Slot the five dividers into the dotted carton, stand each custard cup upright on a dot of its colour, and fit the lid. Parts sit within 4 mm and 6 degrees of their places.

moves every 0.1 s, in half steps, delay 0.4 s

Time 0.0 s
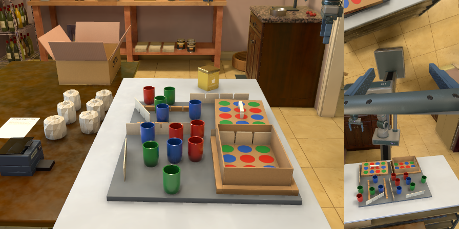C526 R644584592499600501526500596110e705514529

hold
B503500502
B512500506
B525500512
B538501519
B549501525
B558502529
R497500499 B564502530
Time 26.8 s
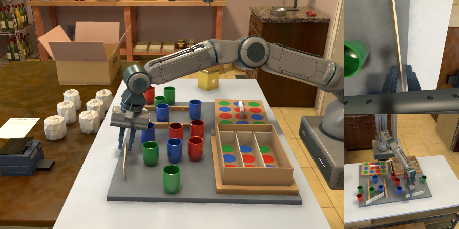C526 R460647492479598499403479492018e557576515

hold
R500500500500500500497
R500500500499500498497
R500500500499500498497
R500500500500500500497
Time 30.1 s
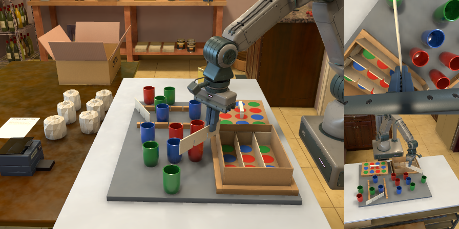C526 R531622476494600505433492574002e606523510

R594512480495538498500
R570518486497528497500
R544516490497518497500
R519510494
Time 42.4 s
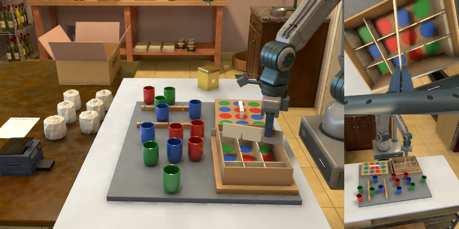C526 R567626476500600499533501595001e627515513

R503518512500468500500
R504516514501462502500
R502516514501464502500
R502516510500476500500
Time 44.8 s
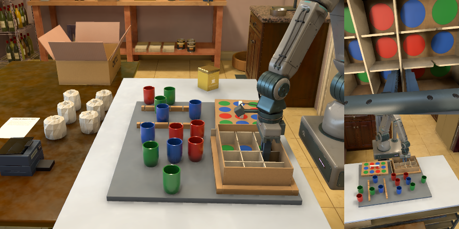C526 R567648479499600500503501600013e614520509

R500416511498500501500
R502412530496498500500
R504430557496498500500
R506458582496498500500
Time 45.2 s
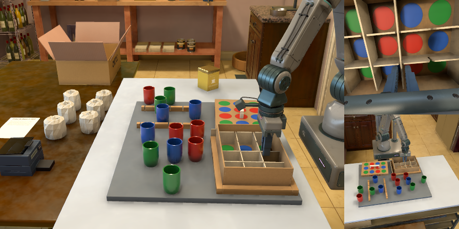C526 R567639479499600499503501600013e620517512

R506486597496498500500
R506498604496500500500
R506502602
R504502594498500501500
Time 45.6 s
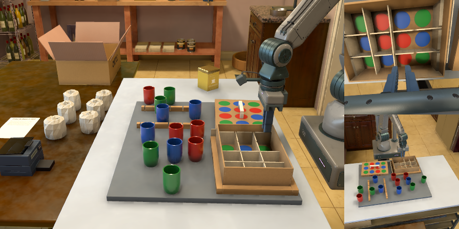C526 R568625489499600496502504600013e634514519

R504502576498498501500
R503502555
R502502530
R500500511500500500500
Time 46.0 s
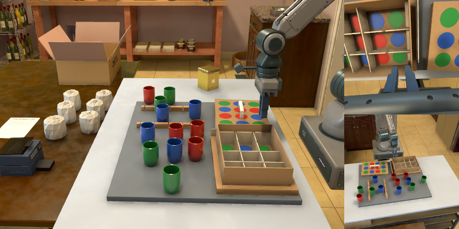C526 R569624508499600494502506600013e639513522

hold
hold
R500500500
R491508499
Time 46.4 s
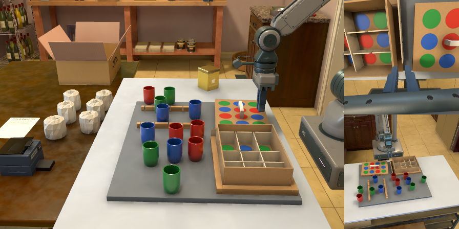C526 R570625517499600493501507600013e641513523

R478522498496502500500
R469538498493504499500
R469554498
R478560498496502500500
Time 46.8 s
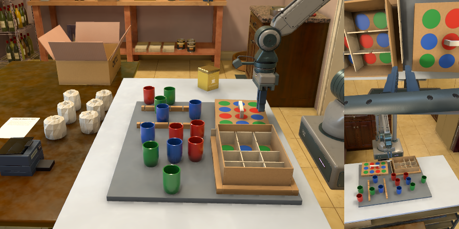C526 R570625518498600493501507600013e641513523

R488558498
R496552502
R501544502
R500536500
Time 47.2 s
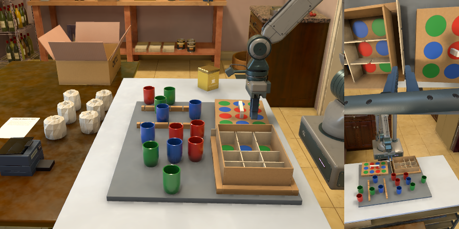C526 R564635517499599489503511599013e627515523

R500530500
R502522499
R500512500
hold
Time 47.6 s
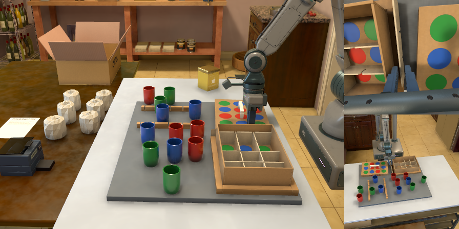C526 R563644517499599488503512599013e618517522

hold
hold
hold
hold
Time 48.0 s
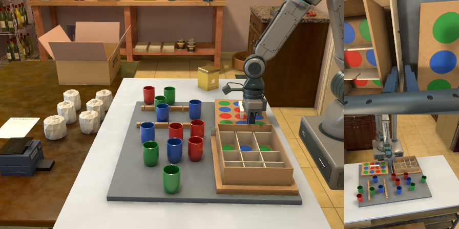C526 R563648517499599488503512599013e615518522

R502500499
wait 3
R500500500500500500497
hold
R500500500500500500497
hold
R500500500500500500497
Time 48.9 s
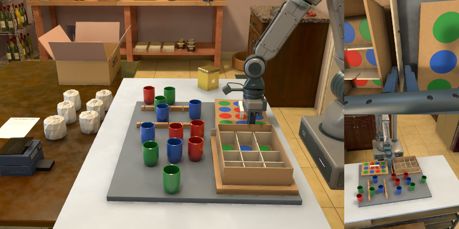C526 R563648517499599488503512599013e616518522

hold
R499490498
R499476498
R501450497
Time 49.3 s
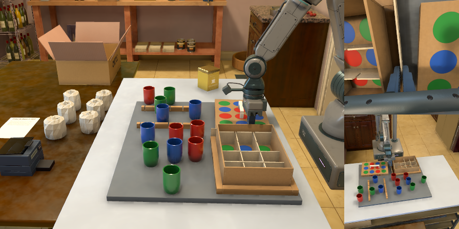C526 R563648517499599488503512599002e616518522

R501424497500500500507
R501406493
R502400488500498500500
R507420471504490500500
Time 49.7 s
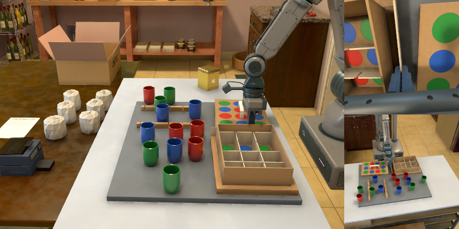C526 R563645517499599489503511599001e620516522

R513454447509476501500
R516488428511468500500
R514508425513466501500
R511518439512472502500
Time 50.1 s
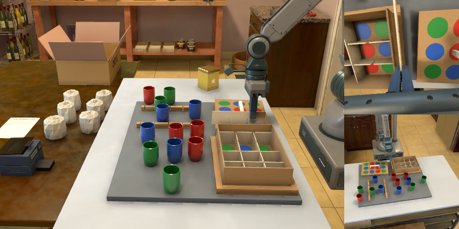C526 R564628516499599489503511599002e632514523

R509520459507480501500
R506514478503488501500
R503506492
hold
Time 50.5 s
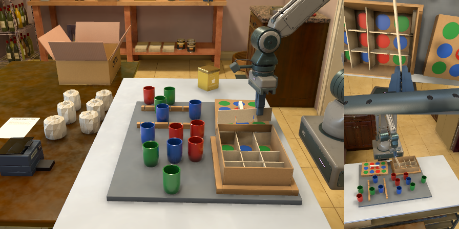C526 R567623501500600498481502598002e636513520

hold
hold
hold
R498506501
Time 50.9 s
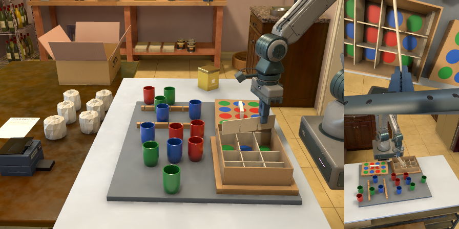C526 R568626497499600500474500596002e634514519

R498514501
R498520501500502500500
R499522498500506500500
R501520493500518500500
R504518488500532500500
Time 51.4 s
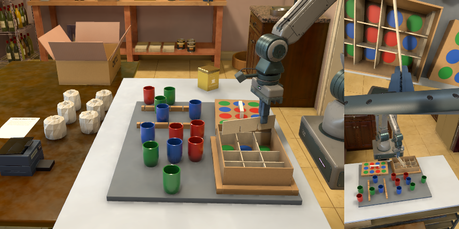C526 R568627497499600500474500597002e633514519

R503518486500538500500
R501518487500536500500
R501518491500524500500
R500518496
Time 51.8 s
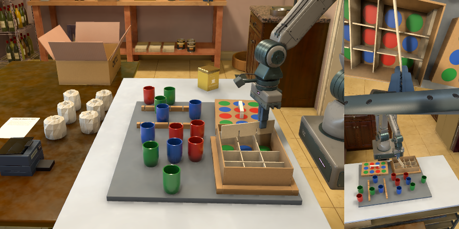C526 R567630497499600500479500598002e631514519

R500520500
R500522500
R500528500
R500532500
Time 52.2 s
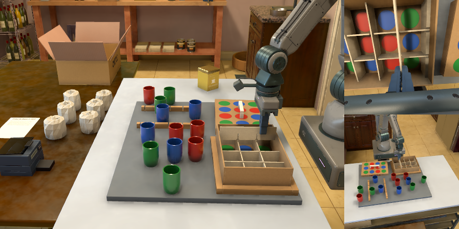C526 R568635494499600500503500600002e627515517

R500534500
R500534500
R500530500
R500526500
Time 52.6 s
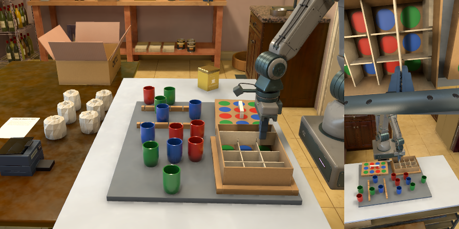C526 R568640494499600500503500600002e623516515

R500516500
hold
hold
R500506500499500498515
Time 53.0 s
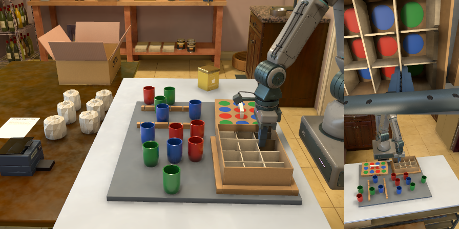C526 R568646494499600500503500600002e618518514

hold
hold
hold
R500488500
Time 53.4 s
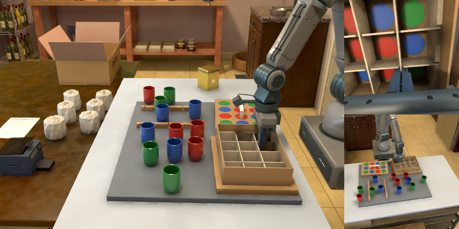C526 R568647494499600500503500600004e617518514

R500472500
R499448498501500502500
R498422496
R481418486
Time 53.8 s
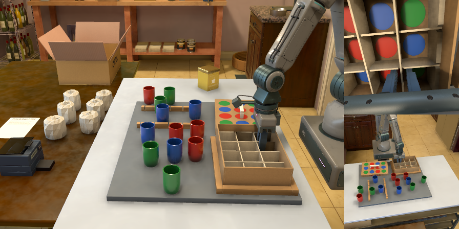C526 R568647494500600499503501600017e617518514

R451434471497500499500
R421460457
R407484448
R405496444
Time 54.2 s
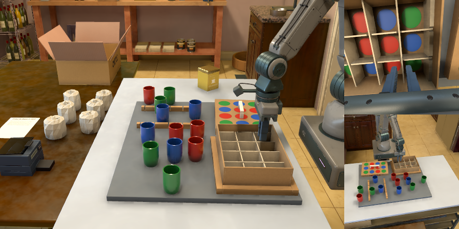C526 R567633493498600500503500600017e627515517

R403500443498500501500
R400500442
R403502443
R403502443498500501500
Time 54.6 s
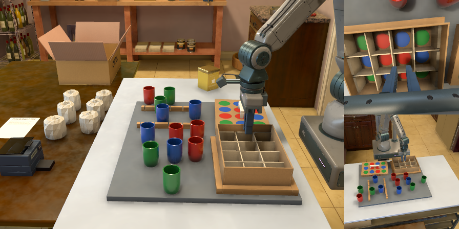C526 R552628485500600499503501600017e620517514

R403500443
R403500443496500502500
R403500443
R405504444
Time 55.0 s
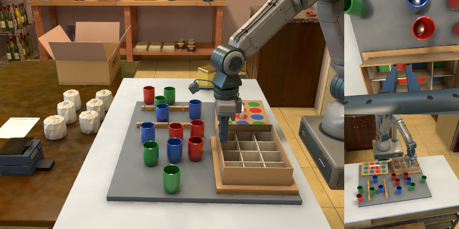C526 R529628472500600498503502600017e599527506

R410512446498500501500
R425516455
R448516470
R472510484
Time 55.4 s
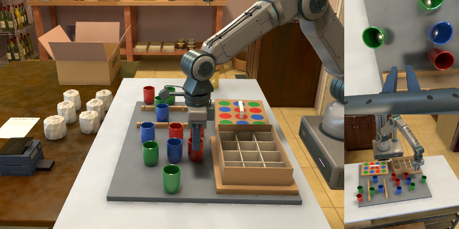C526 R512628462500600497503503600017e588536501

hold
hold
R501500502
hold
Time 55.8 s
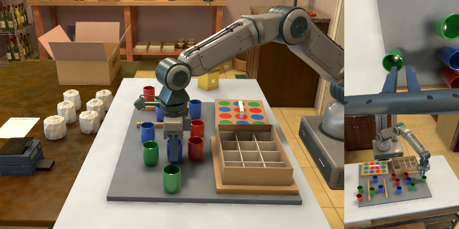C526 R498631454500600496503504600017e575552494

hold
hold
hold
hold
R499520503
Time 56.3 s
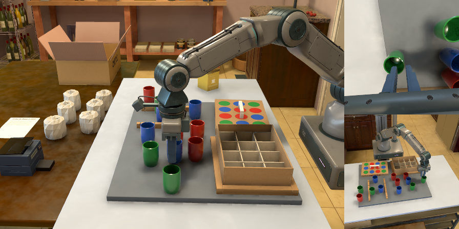C526 R498631454499600496503504600017e575552494

R498538505
R498548505
R499540503498500501500
R502526499
R500508500
hold
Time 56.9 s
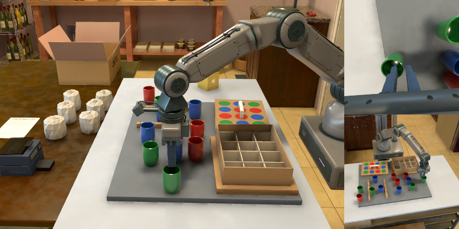C526 R497636454499600496503504600017e574553494

hold
hold
R500500500500500500497
hold
R500500500500500500497
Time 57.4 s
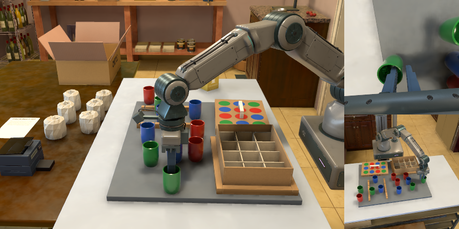C526 R497641454499600495503505600017e573555494

R500500500500500500497
R500500500500500500497
hold
R500500500500500500497
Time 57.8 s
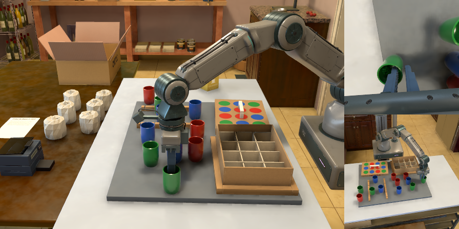C526 R497641454499600495503505600012e573555494

hold
R500496500
R500478500
R500454500
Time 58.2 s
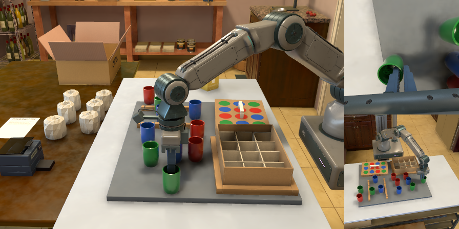C526 R497641454499600495503505600005e573555494

R501420502500494500507
R507400501500486500500
R528398504500478500500
R557418507500472500500
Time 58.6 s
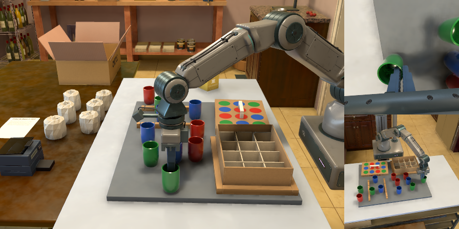C526 R497636454499600495503505600004e574553494

R589452511500472500500
R609482513500474500500
R619498515501474497500
R619500515501474497500
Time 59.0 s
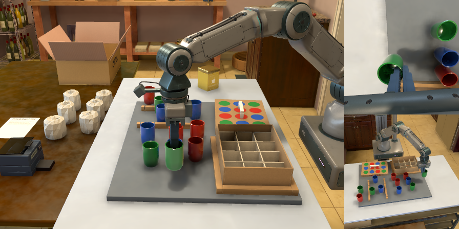C526 R503618455499600495489505599005e581544497

R619500515499474498500
R619500515500474500500
R619498515500474500500
R618500514502474499500
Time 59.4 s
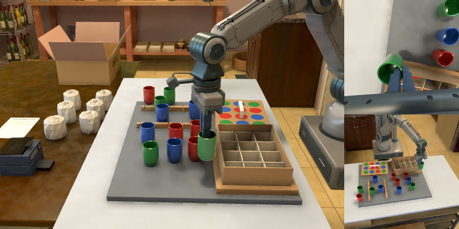C526 R526616457500600495471505596005e597529503

R614506513501474497500
R605516513501476497500
R576520510500482500500
R546520507500488500500
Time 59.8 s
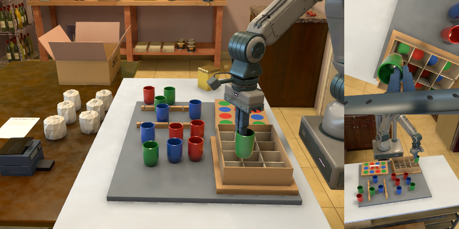C526 R550616460500600495454504589005e614520509

R520512502
R506506500
hold
hold
